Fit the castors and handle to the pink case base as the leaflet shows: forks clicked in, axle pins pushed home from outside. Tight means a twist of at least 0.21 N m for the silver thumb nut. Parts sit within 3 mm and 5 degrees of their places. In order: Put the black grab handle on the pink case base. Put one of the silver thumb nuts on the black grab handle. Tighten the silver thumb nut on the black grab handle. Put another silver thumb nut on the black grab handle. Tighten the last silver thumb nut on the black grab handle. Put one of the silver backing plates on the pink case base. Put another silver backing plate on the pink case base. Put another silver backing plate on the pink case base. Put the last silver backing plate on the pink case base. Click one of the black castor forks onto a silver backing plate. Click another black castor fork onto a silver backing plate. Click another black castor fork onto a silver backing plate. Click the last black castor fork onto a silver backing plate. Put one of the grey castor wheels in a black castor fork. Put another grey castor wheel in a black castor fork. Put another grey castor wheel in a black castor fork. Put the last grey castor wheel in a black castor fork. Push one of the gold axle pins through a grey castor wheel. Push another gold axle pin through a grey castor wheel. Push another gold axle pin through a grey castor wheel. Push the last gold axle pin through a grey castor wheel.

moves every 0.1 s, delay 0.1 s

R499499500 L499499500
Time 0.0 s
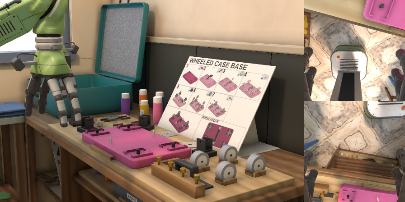C510 R443551492500600500428500570127t518426647i518574647m482574647r482426647e371513475 L425551577500600500572500431126t518574647i518426647m482426647r482574647e352504558

R498498504 L496499501500497500500
R497496511500501500500 L492498503500491500500
R496492524500503500500e505492499 L485497507500481500500e496503501
R496487539500504500500 L477495511500470500500
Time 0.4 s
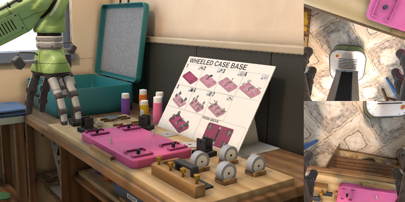C510 R442550495500600500429500570127t518426647i518574647m482574647r482426647e372513475 L423550578500600500578500437126t518574647i518426647m482426647r482574647e351504558

R495483551500505500500 L469495514500460500500
R494481558501506499500 L464495517500453500500
R494481557501506499500 L463493518500450500500
R495483551501505500500 L463493518500449501500
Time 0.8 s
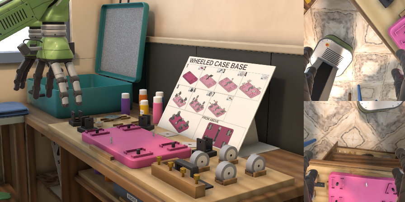C510 R440543516501600499435501576127t518426647i518574647m482574647r482426647e378509477 L410548584501600500600499491126t518574647i518426647m482426647r482574647e342508558

R496487538501504501500 L463493518500449501500
R497491524 L463493518500449501500
R498495512501501500500 L462493517500449501500
R498497504 L463493517500449501500
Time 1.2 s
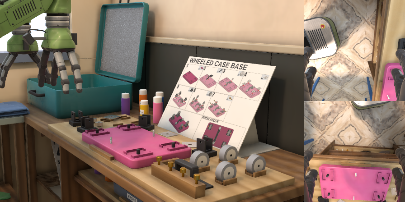C510 R439539530500600499438501579127t518426647i518574647m482574647r482426647e384504483 L395545592501600500580499560126t518574647i518426647m482426647r482574647e332511558

L463494517500449501500
L463494518500449501500
L463493518500449501500
L463493518499449501500
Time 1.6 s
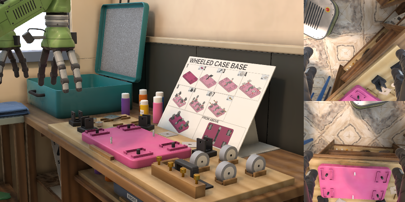C510 R439538531500600500438500579127t518426647i518574647m482574647r482426647e385504483 L380543599501600500519500598126t518574647i518426647m482426647r482574647e323509557

L463494518500449501500
L463494518500449501500
L466494516500453501500
L470494514500459501500
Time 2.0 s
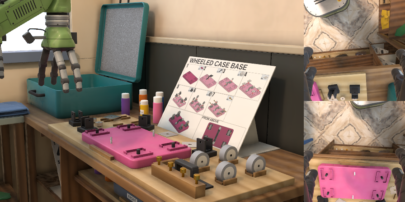C510 R439538531500600500438500579127t518426647i518574647m482574647r482426647e385504483 L365540606501600500449501586126t518574647i518426647m482426647r482574647e316506555

L477496510500470501500
L485497506500481500500
L493499503500490500500
hold
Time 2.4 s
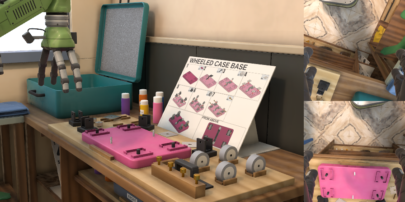C510 R439538531500600500438500579127t518426647i518574647m482574647r482426647e385504483 L357538610501600500420501560126t518574647i518426647m482426647r482574647e312504553

hold
L499499499
hold
hold
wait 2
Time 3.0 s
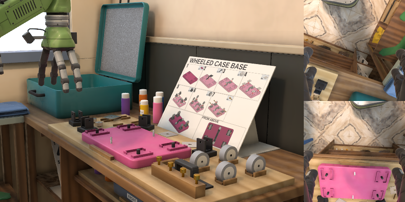C510 R439538531500600500438500579127t518426647i518574647m482574647r482426647e385504483 L357539610500600500419501559126t518574647i518426647m482426647r482574647e312504553

R499499498 L499499499
hold
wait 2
B503498498
B510492494
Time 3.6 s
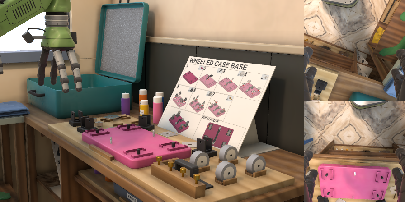C510 R439538530500600500438500579127t518426647i518574647m482574647r482426647e385504483 L357538610500600500419501559126t518574647i518426647m482426647r482574647e312504553

B520483487
B529474481
B537467475
B544461471
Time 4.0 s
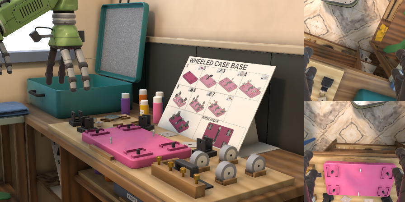C510 R444537528501600500440501580127t518426647i518574647m482574647r482426647e393504482 L364538610501600500421501561126t518574647i518426647m482426647r482574647e323504555

L504500499 B548457468
B549455467
B549456467
B547459468
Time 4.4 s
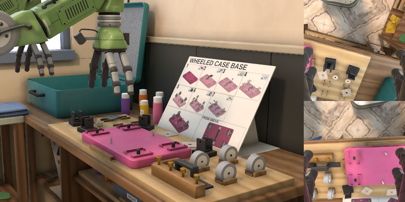C510 R473539520500600500447500585127t518426647i518574647m482574647r482426647e417504478 L400539608500600499426501567126t518574647i518426647m482426647r482574647e354504556

B542463472
B535468476
B528475481
B519484488
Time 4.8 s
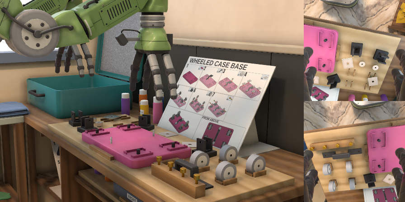C510 R502539507500600500455500590127t518426647i518574647m482574647r482426647e439504472 L438539601500600500433500574126t518574647i518426647m482426647r482574647e382504555

B509493494
R495498502
hold
hold
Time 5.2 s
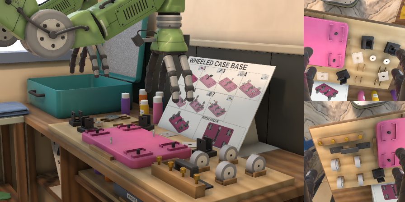C510 R509539503500600500458500591127t518426647i518574647m482574647r482426647e444504470 L447538599500600500435500576126t518574647i518426647m482426647r482574647e390504554

hold
hold
hold
hold
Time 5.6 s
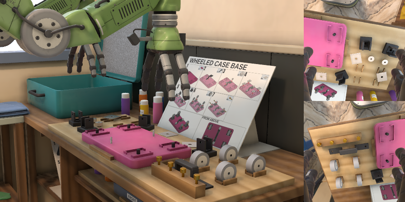C510 R508538504500600500458500591127t518426647i518574647m482574647r482426647e445504470 L446538600500600499434501576126t518574647i518426647m482426647r482574647e390504555

hold
hold
hold
R499501500 L499501500
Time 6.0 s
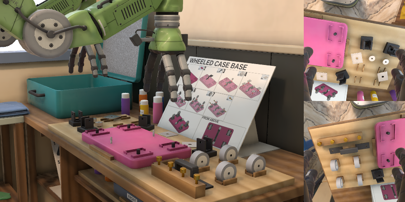C510 R508538504500600500458500591127t518426647i518574647m482574647r482426647e445504470 L446538600500600500434500576126t518574647i518426647m482426647r482574647e390504554

R500507500e501507500 L500507500e501507501
R501516499e500515500 L500515499e500515500
R500524499e500523500 L500523499e500523500
R499526499e500526500 L499526499e500526500
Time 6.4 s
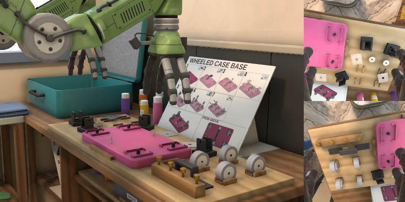C510 R508542504500600500458500591127t518426647i518574647m482574647r482426647e445507470 L446542600500600499434501576126t518574647i518426647m482426647r482574647e390507555

R498525500e500526500 L499526500e500526500
R499523500e500525500 L499524500e500525500
R499523500e500524500 L499523499e500524500
R499522499e500522500 L499522499e500523500
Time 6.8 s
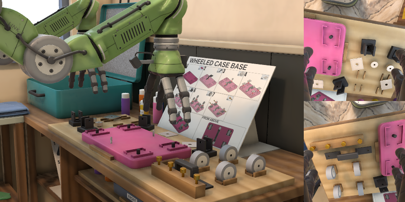C510 R508553504500600500458500591127t518426647i518574647m482574647r482426647e445517470 L446553600500600500435500576126t518574647i518426647m482426647r482574647e390517555

R499517499e500519500 L499517499e500519500
R499508499e500511500 L499508500e500510501
hold
hold
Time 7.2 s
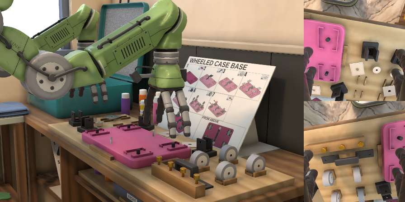C510 R508560504500600500458500591127t518426647i518574647m482574647r482426647e445525470 L446560600500600500434501576126t518574647i518426647m482426647r482574647e390525555

hold
hold
R502502500500492500500t500504500i500496500m500496500r500504500e501497500 L503501506t500495500i500505500m500505500r500495500
R504504499500482500500t500510500i500490500m500490500r500510500e501492500 L506503514t500490500i500510500m500510500r500490500
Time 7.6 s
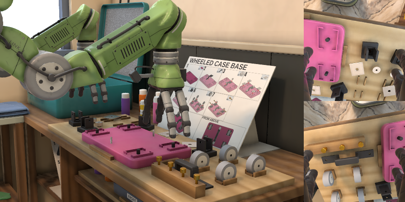C510 R508559504500600500458500591127t518426647i518574647m482574647r482426647e445525470 L446559600500600499434501576126t518574647i518426647m482426647r482574647e390525555

R508507499500469500500t500512500i500489500m500489500r500511500 L512505527t500488500i500512500m500512500r500488500
R511510499500458500500t500510500i500489500m500489500r500511500 L516507538t500490500i500511500m500511500r500489500
R513511499500450500500t500507500i500489500m500489500r500511500 L518507542t500493500i500511500m500511500r500489500
R513511499501448500500t500505500i500489500m500489500r500511500 L517506539t500495500i500511500m500511500r500489500
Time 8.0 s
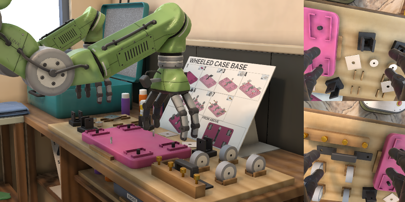C510 R511562504499600499425500566107t518439647i518561647m482561647r482439647e446522471 L451562610500600499434501576106t518561647i518439647m482439647r482561647e397525562

R513511499501448499500t500505500i500489500m500489500r500511500 L512504528t500495500i500511500m500511500r500489500
R512511498501448499500t500506500i500489500m500489500r500511500 L506502516t500494500i500511500m500511500r500489500
R512510498500449499500t500507500i500489500m500489500r500511500 L502500506t500493500i500511500m500511500r500489500
R511509498500453499500t500508500i500489500m500489500r500511500 L500499501t500492500i500511500m500511500r500489500
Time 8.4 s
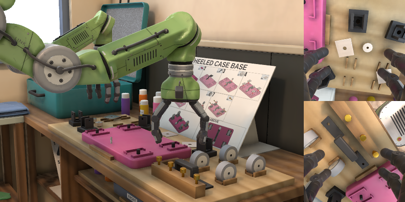C510 R517567504499600500400499497086t518446647i518548647m482548647r482452647e449521472 L456564623500600499435501576085t518554647i518452647m482452647r482548647e405526571

R508507498501465499500t500509500i500489500m500489500r500511500 L499499500501500500500t500491500i500512500m500512500r500488500
R505505499501478500500t500509500i500488500m500488500r500512500 Lt500491500i500512500m500512500r500488500
R502502499500490500500t500509500i500488500m500488500r500512500 Lt500491500i500505500m500505500r500495500
Rt500510500i500494500m500494500r500506500 Lt500490500i500505500m500505500r500495500
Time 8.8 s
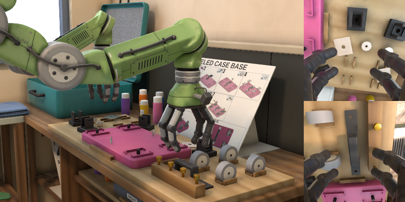C510 R521571503499600500415500448062t518457647i518535647m482535647r482465647e452520472 L456564623500600500434500575061t518543647i518466647m482466647r482534647e405526571

R499499499500500499500t500512499i500494499m500494499r500506499 Lt500496500i500502500m500502500r500498500
Rt500512499 L499499499t500492498i500516496m500516496r500484496
Rt500508498i500485496m500485496r500515496 Lt500497500i500501500m500501500r500499500
Rt500501500i500499500m500499500r500501500 Lt500495500
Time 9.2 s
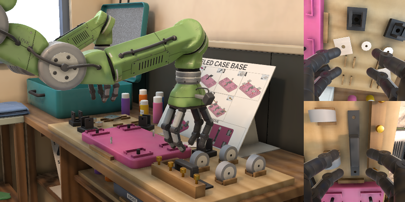C510 R521571503500600500416500445040t518471646i518526646m482526646r482474646e452520472 L456564623500600500434500575045t518534647i518473646m482473646r482527646e405526571

R499500500t500503500i500497500m500497500r500503500
R499506500t500501501i500506502m500506502r500494502 Li500497500
R499514500 Lm500499500r500501500
R499522499
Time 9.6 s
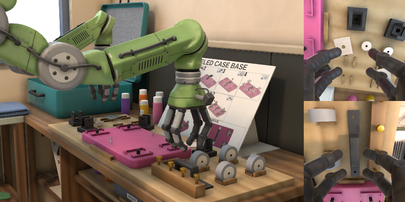C510 R521572504500600500416500446031t518475646i518522646m482522646r482478646e452520472 L456564623500600500434500576042t518529647i518471647m482471647r482529647e405526571

R499527500
R499523499
R499515499
R499506500
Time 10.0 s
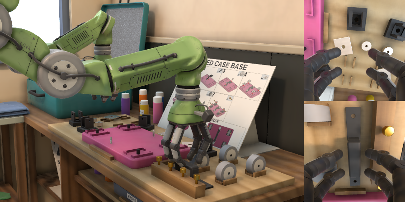C510 R521581504500600500416499446034t518475646i518525647m482525647r482475647e451524472 L456564623500600500434500575042t518529647i518471646m482471647r482529647e405526571

hold
hold
hold
Rt500501500i500498500m500498500r500501500
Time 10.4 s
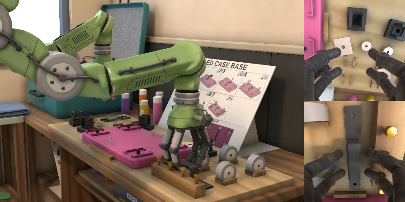C510 R521583504500600500416500446034t518475646i518525647m482525647r482476647e451525472 L456564623500600500434500576042t518529647i518471646m482471647r482529647e405526571

Rt500506500i500493500m500493500r500506500
Rt500511500i500489500m500489500r500505500
Rt500505500i500495500m500494500r500505500
Rt500505500i500495500m500495500r500505500
R499499499t500502499i500497499m500497499r500502499
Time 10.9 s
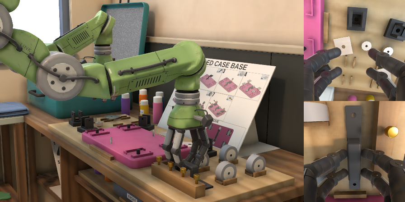C510 R521583504500600500416500446020t518482647i518518647m482517647r482481647e451525472 L456564623500600500434500575042t518529647i518471646m482471647r482529647e405526571

Rt500511496i500484494m500484494r500514495
Rt500519492i500473487m500473487r500525489
Rt500523489i500467482m500468482r500531484
R500496499i500468483m500469483
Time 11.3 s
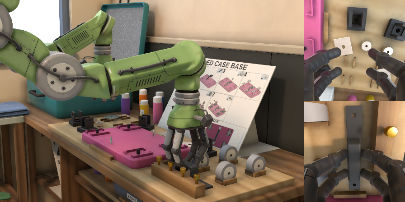C510 R521583504500600500416500446017t518484646i518516646m482515646r482483646e451525472 L456564623500600500434500575042t518529647i518471646m482471647r482529647e405526571

R499490499i500469484m500470484r500529485
R497480502500502500500
R495471507500505500500r500530485
R489469519500514500500
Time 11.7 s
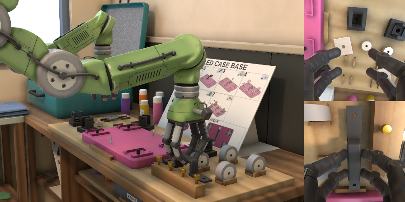C510 R521578504500600500415500447016t518484646i518516646m482515646r482483646e451524472 L456564623500600500434500575042t518529647i518471646m482471647r482529647e405526571

R481475533500524500500
R474482545500533501500
R470486551500537501500
R469489554500540501500
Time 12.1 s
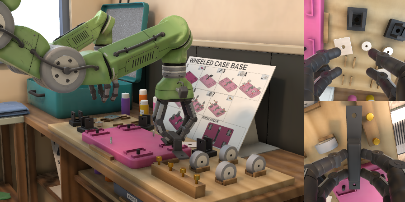C510 R514569516501600500403501475016t518484646i518516646m482515646r482483646e450522475 L456564623500600500434500575042t518529647i518471646m482471647r482529647e405526571

R468489555500540500500
R468489555501540500500
R468488554501540500500
R469491552501539501500e504496529
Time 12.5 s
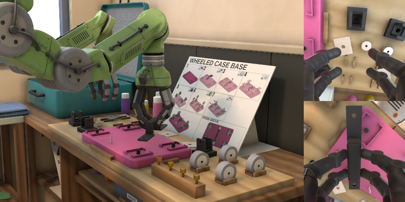C510 R499564541501600499407501537016t518484646i518516646m482515646r482483646e451523483 L456564623500600500434500576042t518529647i518471646m482471647r482529647e405526571

R471496550501537501500e503495529
R476506542501532500500
R481518532501525500500
R487520520501516500500
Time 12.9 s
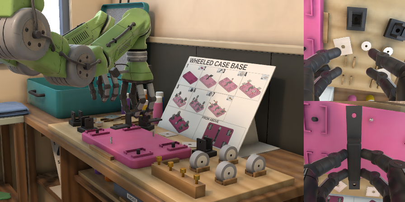C510 R488564560501600499436501577016t518484646i518516646m482515646r482483646e452522495 L456564623500600500434500576042t518529647i518471646m482471647r482529647e405526571

R493516510501508500500
R497509503
hold
R500500498501500500500
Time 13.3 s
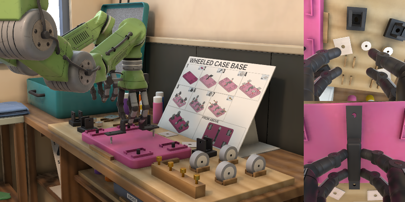C510 R485570565500600499445501584016t518484646i518516646m482515646r482483646e452526498 L456564623500600500434500576042t518529647i518471646m482471647r482529647e405526571

hold
hold
R501501499501499500500
R501503499501498501500
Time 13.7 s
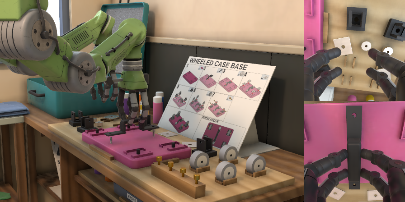C510 R485570565500600500445500584016t518484646i518516646m482515646r482483646e452527498 L456564623500600500434500575042t518529647i518471646m482471647r482529647e405526571

R501504499
R500504499
R499504499
R499503499
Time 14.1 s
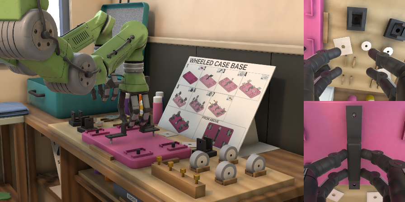C510 R486572565499600500444499583016t518484646i518516646m482515646r482483646e452527497 L456564623500600500434500575042t518529647i518471646m482471647r482529647e405526571

R500502499
hold
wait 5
R500499498
hold
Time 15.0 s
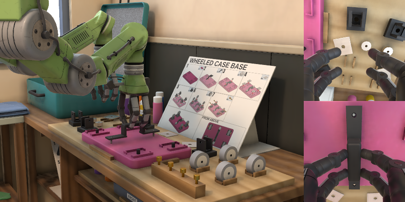C510 R486573565499600500444499583016t518484646i518516646m482515646r482483646e452528497 L456564623500600500434500575042t518529647i518471646m482471647r482529647e405526571

hold
R499504499
R499508499
R499508499
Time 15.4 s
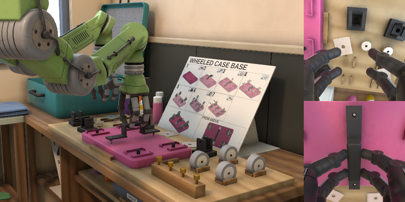C510 R486573565500600500444499583016t518484646i518516646m482515646r482483646e452528497 L456564623500600500434500575042t518529647i518471646m482471647r482529647e405526571

R500506499
R500504499
R500503499
hold
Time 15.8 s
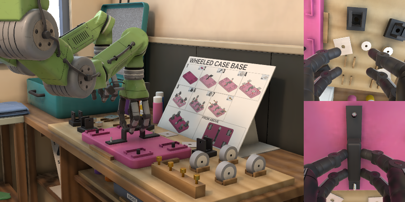C510 R486577565499600500444500583016t518484646i518516646m482515646r482483646e452529497 L456564623500600500434500575042t518529647i518471646m482471647r482529647e405526571

hold
hold
R499501498t500517492i500475488m500477489r500524489 L499506503502502497500t500497500i500502500m500503500r500497500
Rt500506498i500491497m500492497r500508497 L498514508504504494500t500496499i500505499m500506499r500494499
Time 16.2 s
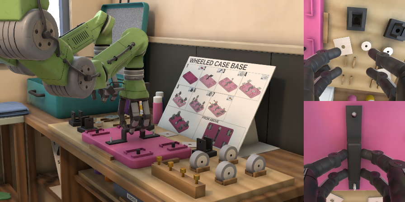C510 R486577565500600500444500583016t519484646i518516646m482515646r482483646e452529497 L456564623500600500434500575042t518529647i518471646m482471647r482529647e405526571

Rt500499500i500501500m500501500r500499500 L495525515507507491500t500487496i500518495m500519494r500481494
R499500498t500499500i500501500m500501500r500499500 L494530518509509489500t500498500i500502500m500503499r500497499
R499496499t500498500i500501500m500501500r500499500 L495526515507508490500t500502501m500496501r500504501
R500490498t500498500i500501500m500501500r500498500 L497515509505505493500
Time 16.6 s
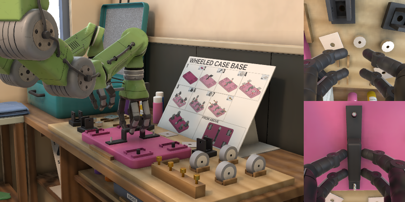C510 R486577565500600500444499583020t518482646i518518647m482518647r482481646e452529497 L455575630513599509443500582026t518522645i518480645m482481644r482519644e400534569

R501478497t500495500i500506500m500506500r500494500 L499506504
R504469493t500494500i500507500m500507500r500493500
R512471483i500505500r500496500
R522479471
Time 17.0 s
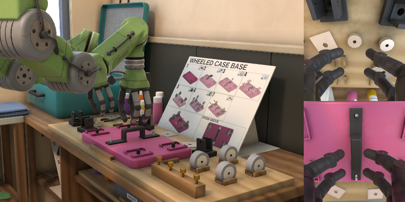C510 R487568563500600501444499583032t518476647i518524647m482523647r482476646e452527497 L454578632517598511445500584034t518525646i518475646m482475646r482525646e397537567

R532489459
R538495451
R541499448
R541500447
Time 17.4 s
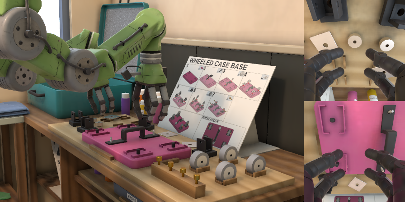C510 R501564547499600501444499583034t518475647i518525647m482525647r482475646e454524490 L454578632517598511445500584034t518525646i518475646m482475646r482525646e397537567

R541501447 L499499499
R540500448
R538500451499500499500
R534500455
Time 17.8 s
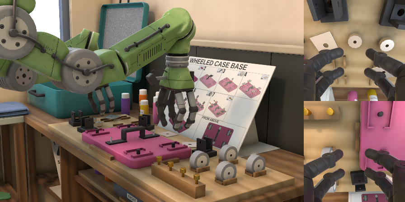C510 R518564526499600501444499583034t518475647i518525647m482525647r482475646e458524482 L454577632517598511445500584034t518525646i518475646m482475646r482525646e397537567

R525500467
R516499480
R507499491
hold
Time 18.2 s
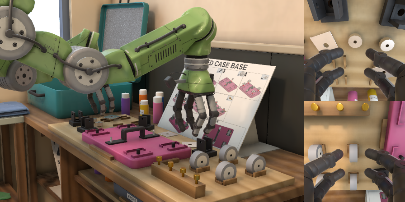C510 R527564514499600501444499583034t518475647i518525647m482525647r482475646e462523479 L455577632517598511445500584034t518525646i518475646m482475646r482525646e397537567

hold
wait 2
R499500499
L500499499
hold
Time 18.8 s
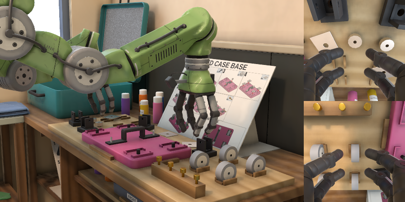C510 R527564514500600500444500583034t518475647i518525647m482525647r482475646e462523479 L454577632517598511445500584034t518525646i518475646m482475646r482525646e397537567

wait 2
L499506499
L499514500
L499521500
L499522500501500499500
